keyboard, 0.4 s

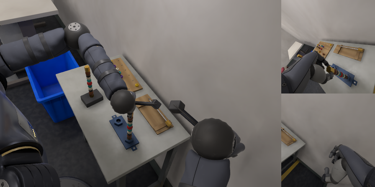R 217 511 265, 0 100 0, 78 0 62, 21, tips 16 22 106, 17 73 107, 6 44 74, -10 40 66, -22 39 59. L -2 671 510, 1 100 2, -4 2 -100, 8, tips 16 -30 125, 15 -63 126, 7 -43 74, -10 -40 66, -21 -39 59. Base. Camera 895, 5 74 67, 100 -6 0

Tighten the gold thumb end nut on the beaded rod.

R> x1 L> d1 f1 w1 i1 e42 j1 x8 thumb 0 -8 -2 index 1 6 -3 middle 0 0 -5 ring 0 0 -5 little 0 -1 -3
